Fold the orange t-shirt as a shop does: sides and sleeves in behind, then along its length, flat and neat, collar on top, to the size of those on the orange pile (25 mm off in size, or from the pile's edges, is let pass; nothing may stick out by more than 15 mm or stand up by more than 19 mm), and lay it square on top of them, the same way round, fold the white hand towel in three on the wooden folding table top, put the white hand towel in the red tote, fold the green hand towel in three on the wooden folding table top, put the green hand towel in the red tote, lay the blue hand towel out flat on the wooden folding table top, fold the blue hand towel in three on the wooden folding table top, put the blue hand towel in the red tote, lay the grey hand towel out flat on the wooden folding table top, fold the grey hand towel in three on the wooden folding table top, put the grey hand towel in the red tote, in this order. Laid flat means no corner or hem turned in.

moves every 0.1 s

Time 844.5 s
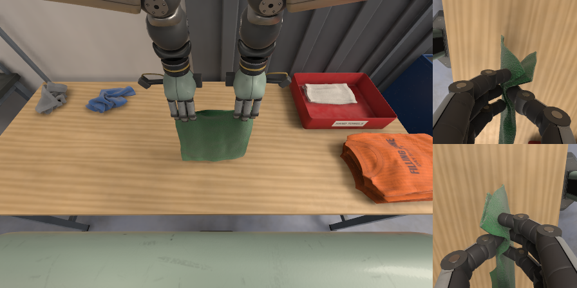C558 R521597338500600500499500400003t500490645i523501645m500511647r477501646e584504305 L478597338500600499501501600005t500512646i523498646m500490647r477496647e414504305 E500557

hold
hold
hold
hold
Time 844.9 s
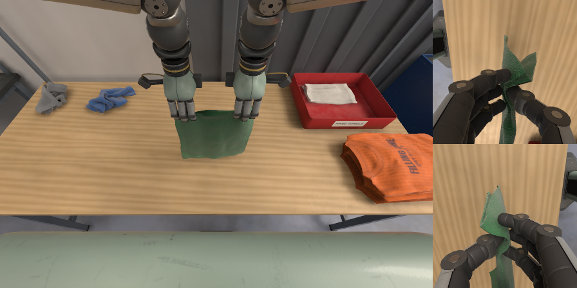C558 R521597338500600500499500400003t500490645i523501645m500511647r477501646e584504305 L478597338500600500501500600005t500512646i523498646m500490647r477496647e414504305 E500557

L500499499
hold
hold
hold
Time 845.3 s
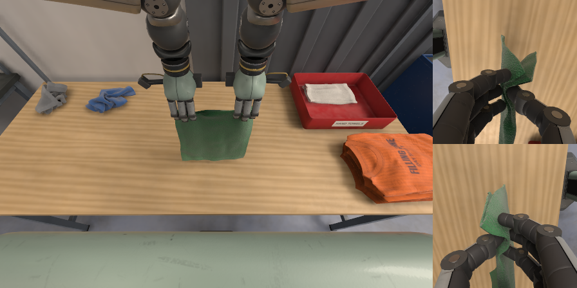C558 R521597338500600500499500400003t500490645i523501645m500511647r477501646e584504305 L478597338500600499501501600005t500512646i523498646m500490647r477496647e414504305 E500557

hold
hold
hold
hold
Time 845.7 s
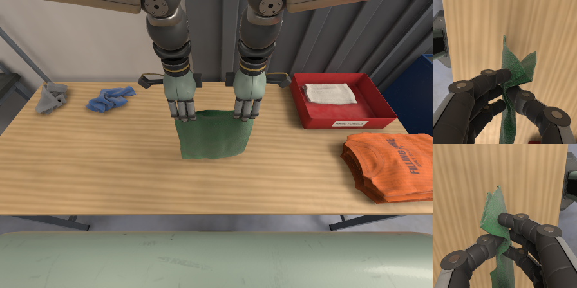C558 R521597338500600500499500400003t500490645i523501645m500511647r477501646e584504305 L478597338500600500501500600005t500512646i523498646m500490647r477496647e414504305 E500557

hold
hold
hold
hold
